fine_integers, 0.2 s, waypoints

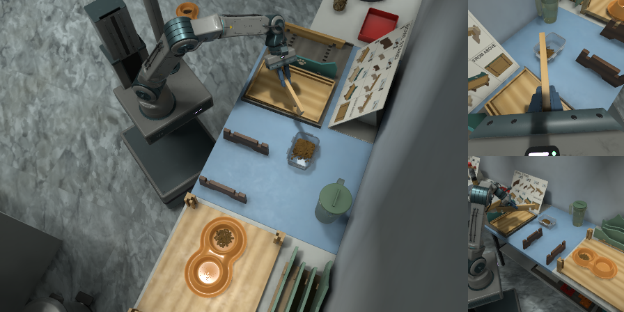R 401 425 185, 62 -13 -77, -22 -98 -1, 13. Base. Camera 1022 -195 1502, -34 20 -92, 57 82 -4
40136,42514,18483,28755,-3182,10351,1347,0,0,0

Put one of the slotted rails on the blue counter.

45310,32953,17507,27303,-6772,9905,46,5,1,6
